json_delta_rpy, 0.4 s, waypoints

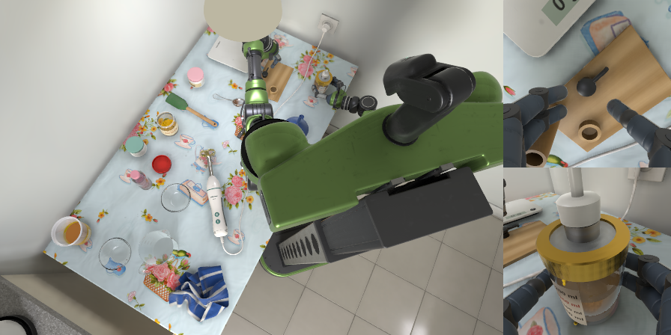R 536 -216 52, 92 16 -34, 17 -98 0, 64, tips 0 -40 145, 12 41 146, -12 40 146. L 672 11 77, 0 0 -100, 1 -100 0, 42, tips 0 30 145, 12 -29 147, -12 -29 147. Base. Camera -118 350 1264, 28 -11 -95, -28 -96 3

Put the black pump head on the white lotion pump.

{"right": {"position": {"x": 0.2, "y": -0.1, "z": -0.4}, "rotation": {"roll": 0.1, "pitch": 0.1, "yaw": 0.0}, "grip": 0.39, "thumb": {"thumb_x": 0.0, "thumb_y": 39.0, "thumb_z": -12.4}, "index": {"index_x": 0.0, "index_y": -32.2, "index_z": -7.2}, "middle": {"middle_x": 0.0, "middle_y": -31.8, "middle_z": -7.1}}, "left": {"position": {"x": 2.4, "y": -1.1, "z": -45.2}, "thumb": {"thumb_x": 0.0, "thumb_y": -0.4, "thumb_z": 0.1}, "index": {"index_x": 0.0, "index_y": 0.3, "index_z": 0.3}, "middle": {"middle_x": 0.0, "middle_y": -0.3, "middle_z": 0.1}}}
